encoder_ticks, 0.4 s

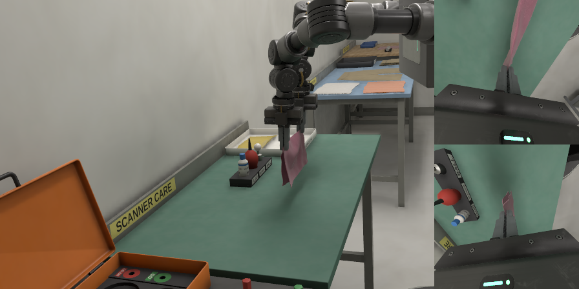R joints 98 -1 -111 91 -69 5 105, 499 -2 188, 5 1 -100, -98 22 -5, 3. L joints 100 23 -117 94 -66 5 58, 558 198 188, 5 0 -100, -97 22 -5, 3. Torso joints 866. Base. Camera 549 1699 625, 14 -95 -27, -99 -11 -10
3160,2033,788,3083,1268,2100,3240,3,3188,2308,718,3122,1300,2102,2708,3,866,0,0,2048

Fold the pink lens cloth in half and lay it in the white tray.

3266,2077,784,3070,1273,2170,3060,0,3271,2270,755,3124,1243,2144,2870,2,867,0,0,2048
